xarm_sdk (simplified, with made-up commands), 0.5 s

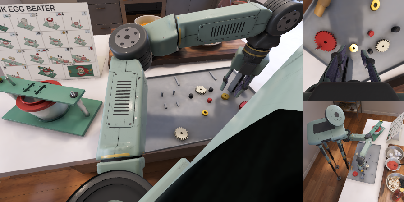R 295 -515 62, 0 0 -100, 93 38 0, 42. Base. Head -40 50. Camera 215 -49 423, 49 -41 -77, -64 -76 0
arm.set_servo_cartesian([295.0, -515.2, 62.1, 180.0, 0.3, 112.2])
arm.set_gripper_position(294)
base.move(0.0, 0.0, 0.0)
head.move(-40.1, 50.5)

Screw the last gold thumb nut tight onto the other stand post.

arm.set_servo_cartesian([295.6, -514.7, 58.7, 179.6, 0.0, 98.1])
base.move(0.0, -0.1, 0.0)
